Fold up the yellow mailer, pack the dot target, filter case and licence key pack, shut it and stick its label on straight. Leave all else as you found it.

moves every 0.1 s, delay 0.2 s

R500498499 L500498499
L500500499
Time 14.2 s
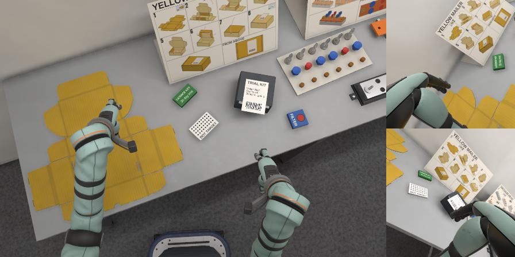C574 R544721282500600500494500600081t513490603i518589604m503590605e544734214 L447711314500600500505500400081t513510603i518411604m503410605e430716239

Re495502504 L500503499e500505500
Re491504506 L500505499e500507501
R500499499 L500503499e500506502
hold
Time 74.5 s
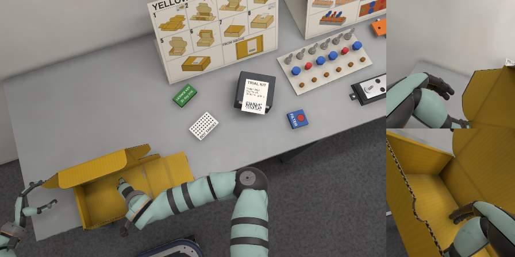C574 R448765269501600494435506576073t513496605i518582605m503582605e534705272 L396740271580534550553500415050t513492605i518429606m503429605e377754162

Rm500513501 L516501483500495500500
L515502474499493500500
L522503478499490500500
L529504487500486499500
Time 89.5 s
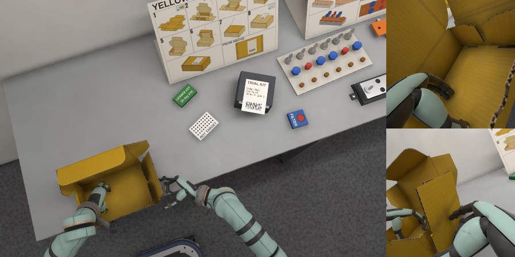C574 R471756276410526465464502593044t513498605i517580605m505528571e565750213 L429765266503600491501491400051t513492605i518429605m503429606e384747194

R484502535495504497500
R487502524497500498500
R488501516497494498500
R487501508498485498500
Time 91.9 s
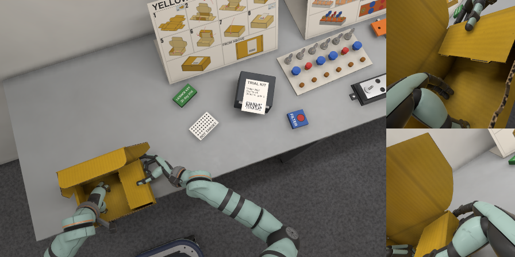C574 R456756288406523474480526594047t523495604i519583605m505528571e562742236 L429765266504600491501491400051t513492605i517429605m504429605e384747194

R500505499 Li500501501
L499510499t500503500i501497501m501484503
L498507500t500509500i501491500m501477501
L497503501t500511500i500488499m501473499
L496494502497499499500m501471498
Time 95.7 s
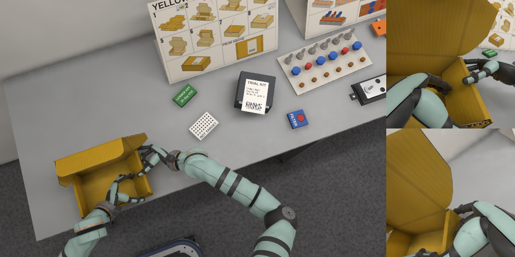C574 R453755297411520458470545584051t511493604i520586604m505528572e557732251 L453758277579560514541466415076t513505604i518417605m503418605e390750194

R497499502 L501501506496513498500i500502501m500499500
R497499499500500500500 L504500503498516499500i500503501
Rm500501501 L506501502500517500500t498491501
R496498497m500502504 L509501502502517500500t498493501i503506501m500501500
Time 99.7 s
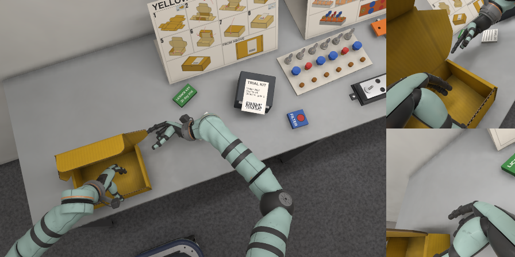C574 R468748314416515449469564570048t515494604i519581606m505528571e556721259 L441748277522596483503482402073t512503605i518418605m503418606e377723214

R503494501515503500500 L475514497501502505500
R500494498519505501500 L479530495
R499493495524507502500 L485536494
R499492494529510503500 L492531495
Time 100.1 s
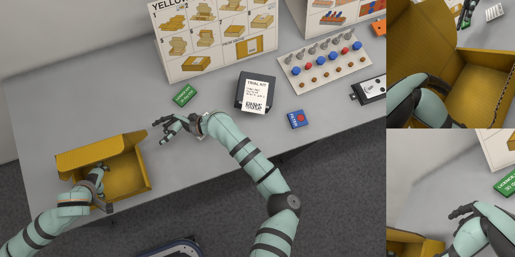C574 R472745317414525455471549583048t515494604i519581606m505528571e561721256 L428754278504599487499487401073t512503605i518418605m503418606e372725209

R499492493529510504500 L496523497
R498493494525509504500 L499516498
R497495496516506503500 L499514498
R497498499507503502500 L499513498
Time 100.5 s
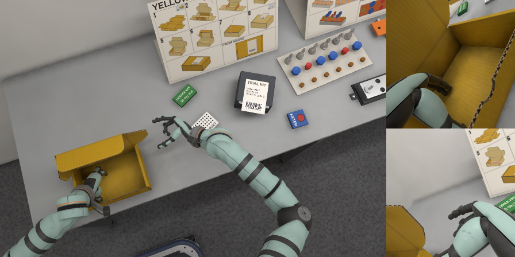C574 R471742315409535481483509598048t515494604i519581606m505528571e568726247 L425765277504599489499489401073t512503605i518418605m503418604e371730205

Li500501500
hold
Lm501499503
hold
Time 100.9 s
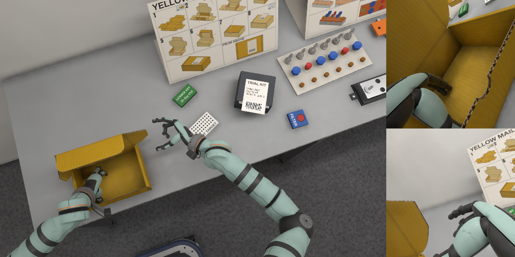C574 R471741315407535488487499599048t515494604i519581606m505528571e567728246 L425765277504600492499492400073t512503605i518418605m503418603e371730204

R499498500 Lm501499504
R499498499 Lm501498504
Li499500501
hold
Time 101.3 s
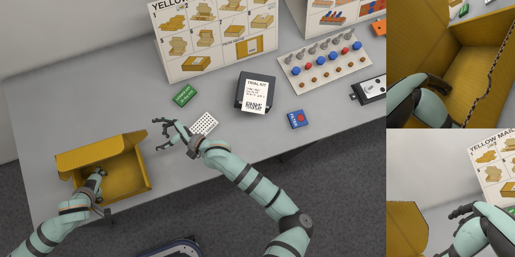C574 R471741314407535488487499599048t515494604i519581606m505528571e568728246 L425765277504600492499492400072t512503605i518418605m504419604e371730204

Lm500497504
hold
Rt498506501i499499500m499509516 Li500500499m500497504
R497498500499500500500t498512501i499493500m499543535 Lm500496504
R495497498t498507501i499498500
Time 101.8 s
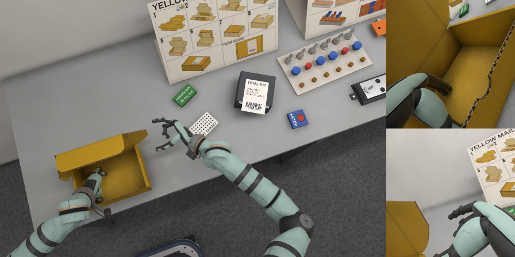C574 R471741314407535488487499599048t515494604i519581606m505528571e568728246 L425765277503600492499492400072t512503605i517418606m503419604e371730204

R493497497t500510501i499496501m499531517
R490497495499500500500t500501500i499500500m499513503 Lm501495503
R484498492t500502499i500498499
R479499490t500501499i500494499
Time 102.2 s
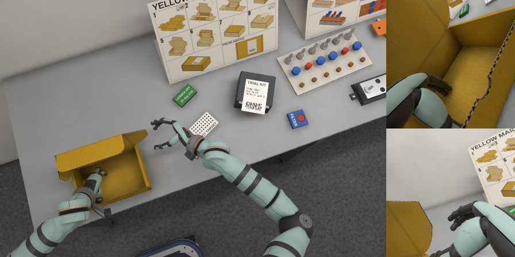C574 R469740313407535488487500599055t513504605i518577606m504568605e566729246 L425765277503600493499493400072t512503605i518418605m503419605e371730204

R479500487t500503500i500498500 Lm501495503
R484500484t500502500 Lm501494503
R494501479500503500500t501515499i500492500m500496499
R502501475500506500500t500501500i500499500m500500499
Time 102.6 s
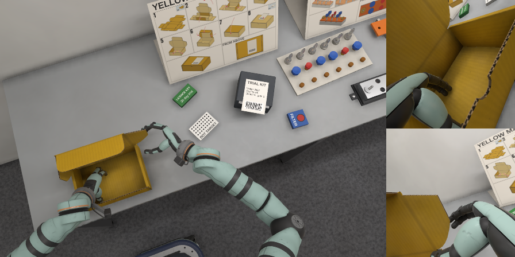C574 R461740307407534488487500599053t513506604i518573606m504570606e561736244 L425765277503600493499493400072t512503605i518418605m504419605e371730204

R500502472500509500500i500499500 Lm500493502
R492503470500512500500i500501499
R481501473500515501500
R471498480500517501500m500496500 Lm500492502
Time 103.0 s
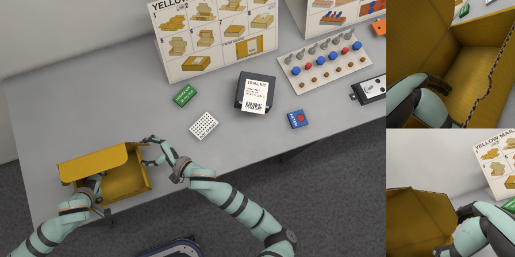C574 R461741296406535499498500600051t513510605i518573606m504574605e555750227 L425765277503600493499493400072t512503605i518418605m503419606e371730204

R466497489500517500500i500494500e436524469
R464497497500515500500e445511485 Lm501492501
R467498504500512500500i501492500m499500500e459503499
R472498510500509500500i501494500m500501500e470498508
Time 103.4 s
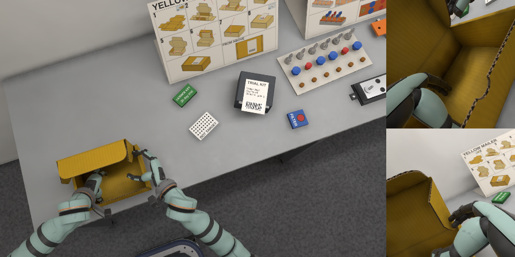C574 R450741290409534523524500597051t513508605i517574605m504570605e530761214 L425765276503600493499493400073t512503605i518418605m503418606e371730204

R479499514500507499500e480496515
R485500516500505499500e488494518
R492500512i500501501e495496512 Lm500494502
Ri500503501e499498505
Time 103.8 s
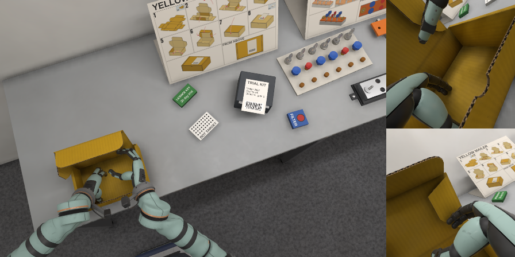C574 R440740294413534535537500593048t513508605i518566605m503570605e521760219 L425765276503600493499493400073t512503605i518418605m504417605e371730204

Ri500504501
Ri500505500
R500500500499500500500i500505500
R506499490499500499500i500505500e512501500
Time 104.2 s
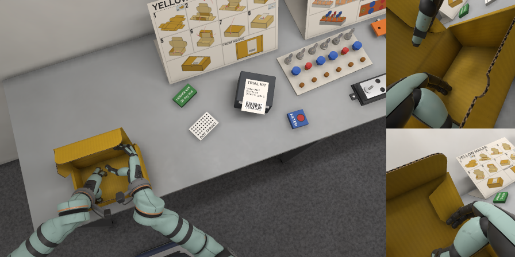C574 R439739296413534536538500592048t513508605i518567606m504570605e521759220 L425765276503600493499493400073t512503605i518418605m504417605e371730204

R513498478499499498500i500504500e526501501
R516498471499498497500i500504500e527501496
R516498470498498497500e521503488 Lm500494503
R515498470498498497500i500501499e516504482
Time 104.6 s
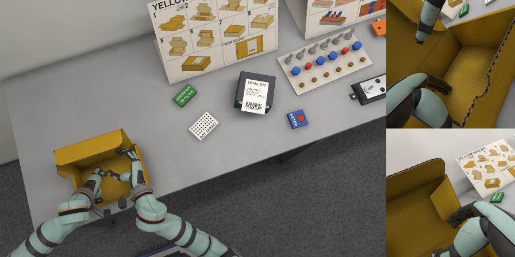C574 R443739289414536535538500593051t513508605i518572606m504571605e529760219 L425765276504600493499493400073t512503605i518418605m504417605e371730204

R514498473i500498500e513503481
R508498484499499498500 Lm500494502
Ri500498500
hold
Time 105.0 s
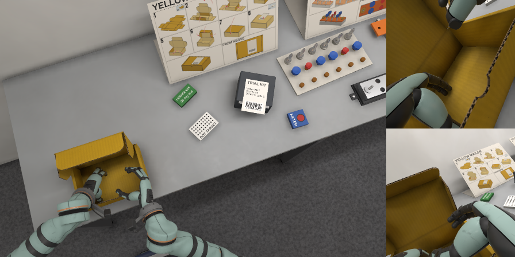C574 R449738276414540533536500593051t513508605i518572605m504571605e534761212 L425765276504600493499493400073t512503605i518418605m504417606e371730204

Lm500495502
hold
hold
R500501503 L499513500494500499500
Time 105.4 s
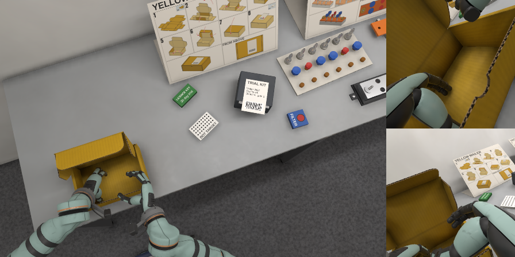C574 R449738275415541532535500594050t513508605i518571605m504571605e534761212 L425765276503600493499493400073t512503605i518418605m503417605e371730204

R500502503
hold
hold
hold
R516502508501493493500t500494500i500505500m500506500 L499509499m500494501
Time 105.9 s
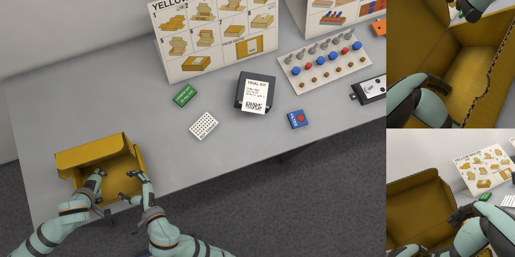C574 R450738275415541532535500594050t513508605i518571605m504571605e534761212 L425765276503600493499493400073t512503605i518418605m503418605e371730204

R534503513503487485500t500489500i500511500m500511500e552482528 L499504499
R547501514504484482500t500486500i500512501m500514500e568468532 L499495500
R553500514504484481500e576454528 L499482500m499496501
R554499514504483480500i500505500 L497461498497501499500m499500500
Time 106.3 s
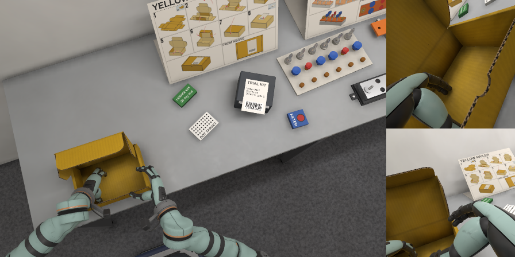C574 R463740279419555521519491598070t513498605i518581606m504580605e554754221 L425764276504599490499490401074t512503605i518418605m504414606e371730205

R552498517504482479500 L494448494m500504499
R544499531504483479500 L492455491500502500500m500505499
R537500548504483480500 L492467487500503500500
R533499560504483480500 L491478478501504500500
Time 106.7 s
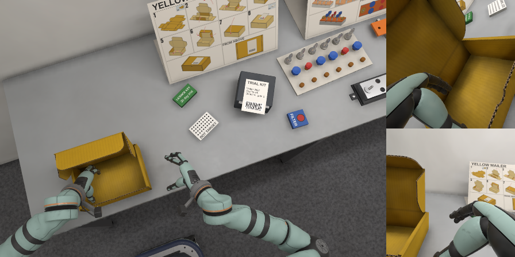C574 R485741289437577505489484598080t513493604i518585606m504585605e582724232 L423746275504599488497489401074t512503605i518418605m503416606e366720208

R531500565505483479500 L491485468502505500500
R531505562505483479500e484477530 L489487463503507500500
R530513554505484480500 L484486462504509500500
R522524538505483480500 L470486464505510500500e473500456
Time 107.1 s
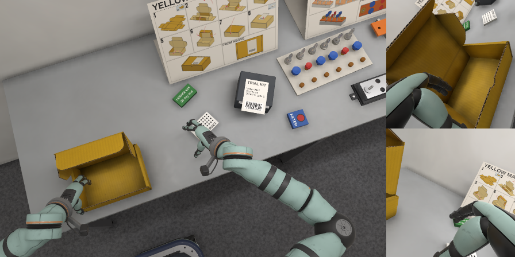C574 R501743316463593497459486590080t513493604i518585606m504585605e582703246 L418739263503600492489492401073t512503605i518418605m503417605e357717201

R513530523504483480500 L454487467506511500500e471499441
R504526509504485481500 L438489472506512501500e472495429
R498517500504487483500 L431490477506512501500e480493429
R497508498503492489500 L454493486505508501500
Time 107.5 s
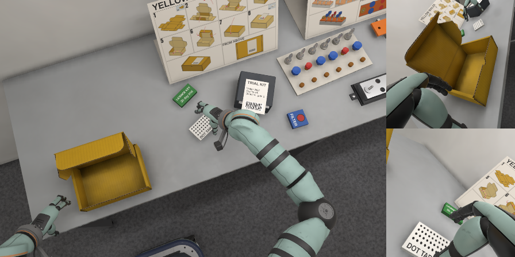C574 R509754329491600498435496576080t513493604i518585606m504585605e573706254 L399733250502600501472501404073t512503605i518418605m503417605e345715175

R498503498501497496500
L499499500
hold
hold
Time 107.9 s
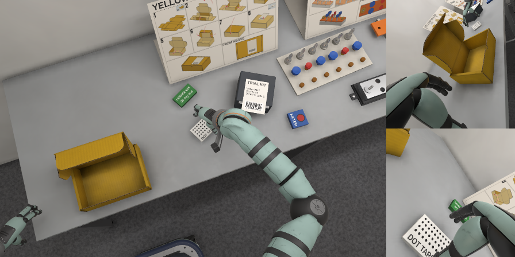C574 R508756328500600500429500571080t513493604i518585606m504585605e571707255 L387732247501600505466506406073t512503605i518418605m503417605e342714164

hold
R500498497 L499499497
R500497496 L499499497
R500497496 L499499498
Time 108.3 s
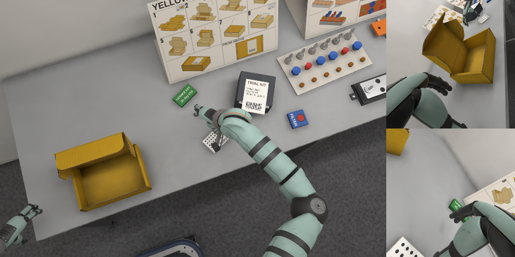C574 R509757328500600500429501571080t513493604i518585606m504585605e571707255 L387732246501600505466505406073t512503605i518418605m503417605e342714164

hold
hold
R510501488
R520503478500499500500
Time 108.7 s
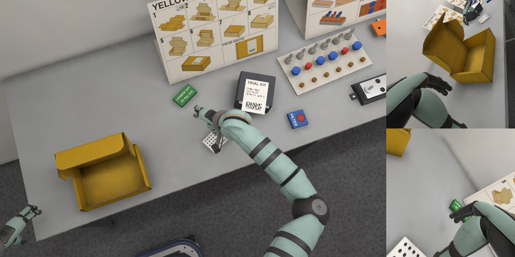C574 R509756328500600500429500571080t513493604i518585606m504585605e571707255 L387732246501600505466505406073t512503605i518418605m503417605e342714163

R521504477
R518505481
R512506487499499500500
R506507493
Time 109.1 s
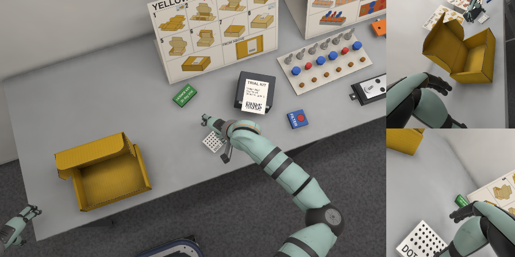C574 R517758319500600500429500570080t513493604i518585606m504585605e580704248 L387732246501600505466505406073t512503605i518418605m503417605e342714163

R502509497
R500510498
R500511498
R501511498
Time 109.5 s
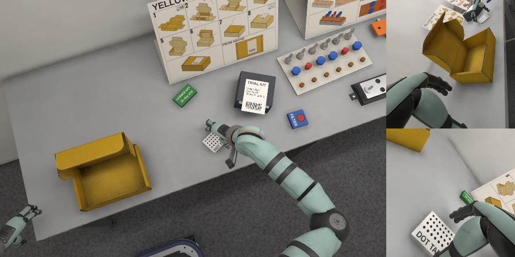C574 R518763317500600499428501570080t513493604i518585606m504585605e581705246 L387732246501600505466505406073t512503605i518418605m503417605e342714163

R501506499
hold
hold
L500499499
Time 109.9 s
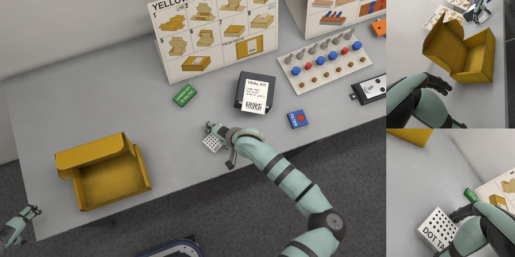C574 R519766317500600499428501570079t513493604i518585606m504585605e580707246 L387732246501600505466505406073t512503605i518418605m503417605e342714163

hold
R500499500
hold
R500499500
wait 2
Rm499501501
Rt500506500i500497500m500494500
Rt500511500i500491500m500488500
Rt500512500
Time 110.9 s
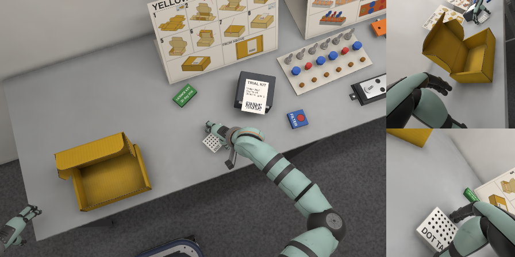C574 R519766317500600499428501570079t513493604i518585606m504585605e580707246 L387732246501600505466505406073t512503605i518418605m503417605e342714163

Rt500509500m500490500
Rt500504500i500493499
Rt500504500i500501500m500498500
Rt500514499i500495500m500495499
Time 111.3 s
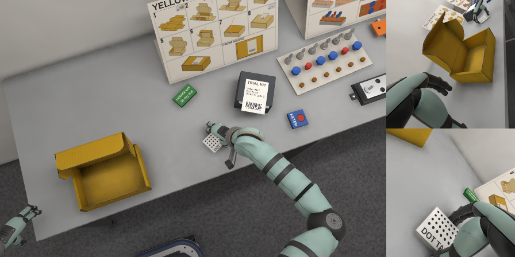C574 R518766318500600499428501570056t513505605i518575606m504574605e580707246 L387732246501600505466505406073t512503605i518418605m503417605e342714163

Rt501524497i500490500m500492499
Rt501524496i500486500m500491499
Rt501525496i499484499m500487499
hold
Rt501524496
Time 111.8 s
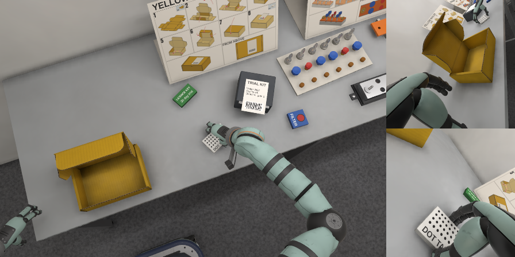C574 R519766317500600499428501570053t513509605i518574606m503574605e580707246 L387732246501600505466505406073t512503605i518418605m503417605e342714163

Rt501523496i500486499m500488498
R501494499t501519497i500489500m500491499
R501485499t500517498i500491500
R500478499t500516498
R499476498t500515498i500492500
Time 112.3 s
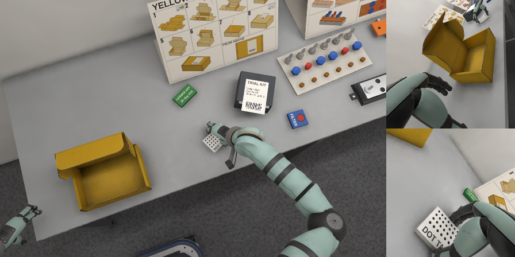C574 R519764318500600499428501570053t513508605i517574606m503574605e581705246 L387732246501600505466505406073t512503605i518418605m503417605e342714163

R494476492
R487475482500501500500
R477475469500503500500t500519498i500490500m501490499
R466475458500504500500t500521497i500488500
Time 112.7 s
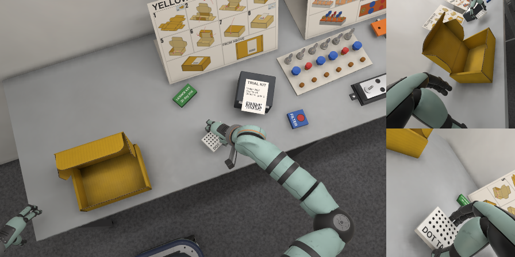C574 R516754314501600499429501570053t513508604i517574606m503574605e583699246 L387732246501600505466505406073t512503605i518418605m503417605e342714163

R458477451500505500500
R452479448500505501500
R449483451500506501500t501522497
R449488459499506500500t501523496i500488499m500489498
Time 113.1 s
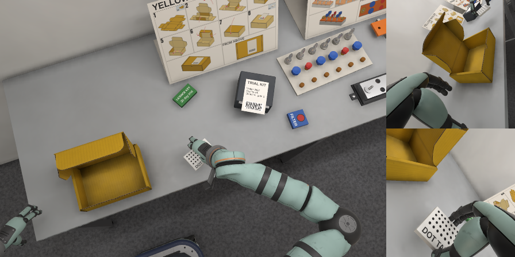C574 R498744294501600500434500575053t513508604i518573606m504573605e582696248 L387732246501600505466505406073t512503605i518418605m503417605e342714163

R448491467499506500500
R446493472500506501500
R445495479500506501500t501520498i499489500m500490499
R444497486500506500500t501517498i499492500m500492499
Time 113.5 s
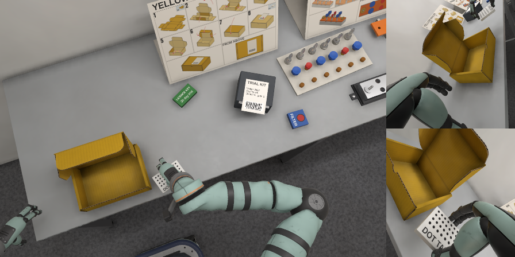C574 R475741279500600500442500581052t513508604i518573606m504573605e563705262 L387732246501600505466505406073t512503605i518418605m503417605e342714163

R445499492500504500500t501514499i499494500m500493499
R446500498500503501500t500512499i500495500m500494499
R453503503500502501500m500493499
R463506507t500516499i500493500m500492499
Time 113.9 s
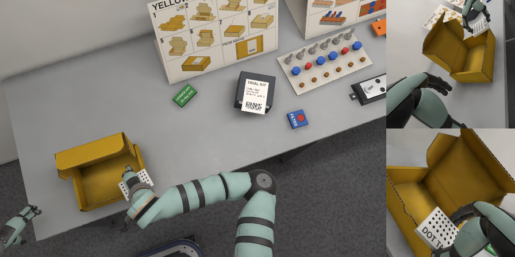C574 R450741275501600499448501585053t513508605i517574606m503573605e534709271 L387732246501600505466505406073t512503605i518418605m503417605e342714163

R473512510t501521497i500489500m500490499
R481519513t501523497i500487500
R488523513t501524496i500486499m501489498
R494523509
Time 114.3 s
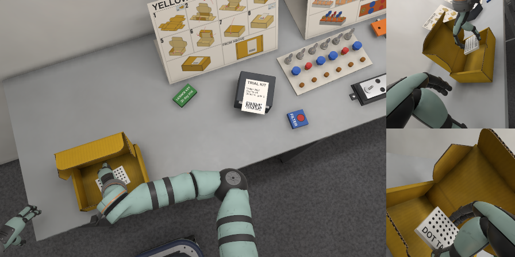C574 R436747280501600499448501586053t513508605i518573606m503573605e521713271 L387732246501600505466505406073t512503605i518418605m503417605e342714163

R499523505t501525496m500488498
R502523503t501524496m500489498
R503523501t501523496i499488499
R502523500t501522497i499490500m500490499
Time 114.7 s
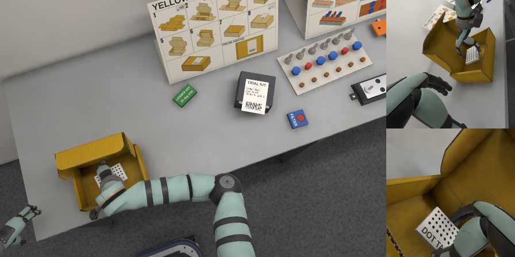C574 R433758283501600499448501586052t513508605i518573606m503573605e520718268 L387732246501600505466505406073t512503605i518418605m503417605e342714163

R501517500t500520497m500491499
Rt500517498i500492500m500492499
Rt500515498i500493500
hold
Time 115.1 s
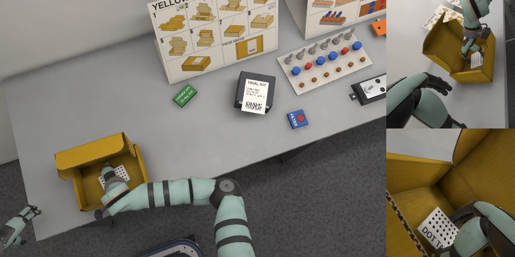C574 R433765283500600499448501586053t513508605i517573606m503573605e521722266 L387732246501600505466505406073t512503605i518418605m503417605e342714163

Rt500514499m501492499
Rt500518498i500491500
Rt500520498i500490500m500491499
R503498499t501522497i500489500m500490499
Rt501523497i500488500
Ri500488499
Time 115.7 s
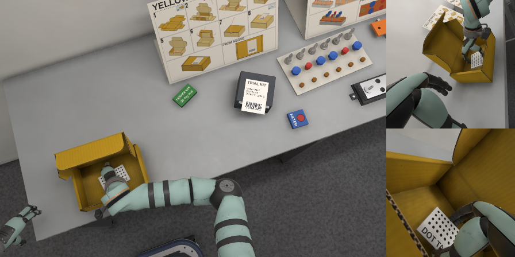C574 R434765283500600499448501586053t513508605i518573606m504573605e521722266 L387732246501600505466505406073t512503605i518418605m503417605e342714163

Rt501524496i500487499m500489498
Rt501525496i499486499m500488498
R501499500t501519498i499490500m500491499
Rt500506500i500497500m500497500
Rt500499500i500501500m500501500
Rt500499500i501501500m500502500
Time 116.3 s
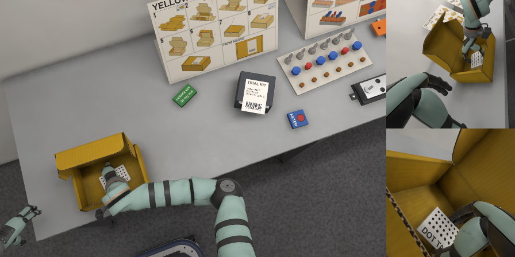C574 R434765283500600500448500586054t513507605i518573606m503573605e521722266 L387732246501600505466505406073t512503605i518418605m503417605e342714163

Rt500499500i500502500m500502500
R501498499t500498500i500503500m500503500
Rt500493500i500506500m500506500
Rt500488500i500508500m500511500
Rt500490500i500508500m500508500
Ri500504500m500504500
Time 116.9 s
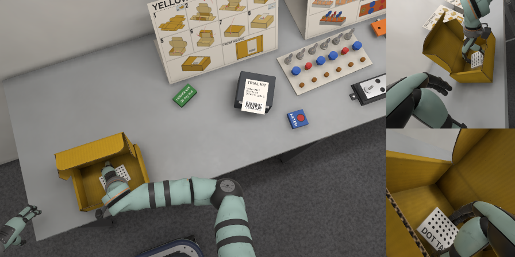C574 R434765283500600499448501586069t513499605i518581606m503581605e521722266 L387732246501600505466505406073t512503605i518418605m503417605e342714163

hold
hold
R501498499
R501493499
R502487499
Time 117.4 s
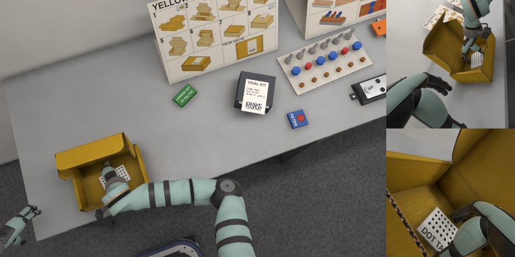C574 R434765283500600499448501586078t513494605i518585606m503585605e521722266 L387732246501600505466505406073t512503605i518418605m503417605e342714163

R503475498
R504465496
R505463496
R508466494
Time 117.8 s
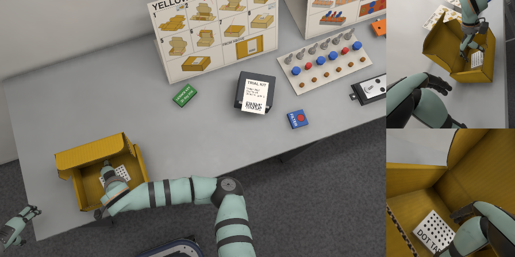C574 R434757282500600500448500586078t513494605i518585606m503585605e522718268 L387732246501600505466505406073t512503605i518418605m503417605e342714163

R519472490500499500500
R532478488500497500500
R542485488500494500500
R547490490500491500500
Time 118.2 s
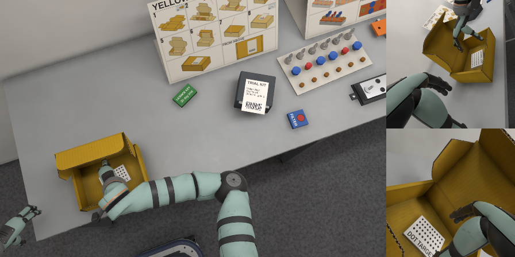C574 R440744279500600500447500585078t513494605i518585606m503585605e529712271 L387732246501600505466505406073t512503605i518418605m503417605e342714163

R551494494500488500500
R554497500500486500500
R555500509500484500500
R553499516501483501500
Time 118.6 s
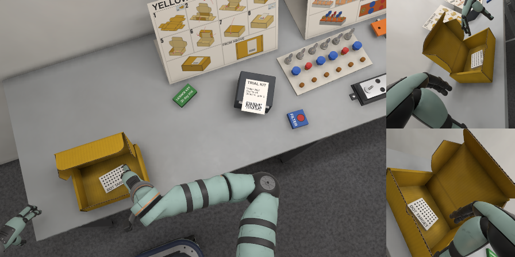C574 R461740276499600501435498576078t513494605i518585606m503585605e554709265 L387732246501600505466505406073t512503605i518418605m503417605e342714163

R547483515501481501500
R538468510501482501500
R521475504501489501500
R506490501
